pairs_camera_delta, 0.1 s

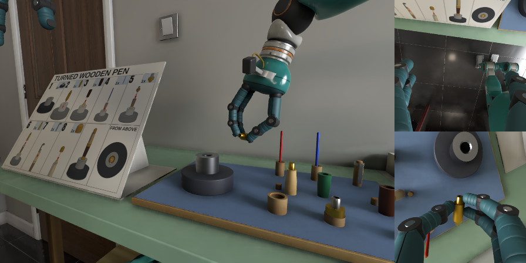R 100 1 399, -33 92 19, -68 -37 64, 10, tips 0 -16 145, 12 12 146, -12 11 147. L -267 -153 277, 0 99 12, 93 4 -37, 126, tips 0 75 145, 12 -74 147, -12 -74 147. Head 22 7. Camera 939, 0 -99 -12

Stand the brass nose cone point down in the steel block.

R: position x=-6 y=-9 z=-5 rotation rx=+0.5 ry=+5.3 rz=+8.1 grip=-10 thumb thumb_x=+0 thumb_y=+10 thumb_z=-3 index index_x=+0 index_y=-5 index_z=-1 middle middle_x=+0 middle_y=-8 middle_z=-2 | L: position x=+0 y=+0 z=+0 rotation rx=+0.0 ry=+0.0 rz=+0.1
